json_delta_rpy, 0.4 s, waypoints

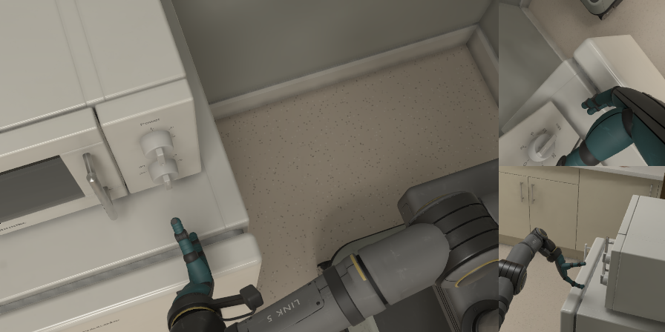R 192 526 95, 100 0 0, 0 -13 -99, 81, tips 13 -10 103, 18 89 104, 3 90 105. Camera -46 544 990, 31 -14 -94, -33 -94 3

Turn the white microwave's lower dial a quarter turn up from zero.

{"arm": {"position": {"x": 43.0, "y": -0.9, "z": 0.5}, "rotation": {"roll": -0.1, "pitch": 0.2, "yaw": 0.2}, "grip": 0.85, "thumb": {"thumb_x": 0.2, "thumb_y": 10.1, "thumb_z": 0.9}, "index": {"index_x": -0.1, "index_y": -9.5, "index_z": 1.0}, "middle": {"middle_x": 0.0, "middle_y": -9.0, "middle_z": 0.0}}}
